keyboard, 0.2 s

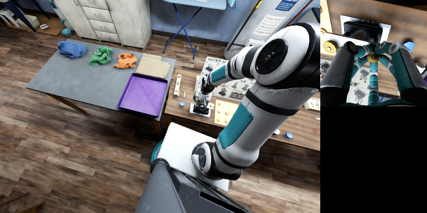R 295 737 354, 10 99 -3, -51 8 86, 22, tips 0 -19 146, 17 -7 145, 11 15 145, -11 16 146, -18 -6 147. Base. Camera 1674, 0 92 40, 100 0 0

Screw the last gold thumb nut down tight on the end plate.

> f1 i3 e23 l1 x15 middle 2 1 1
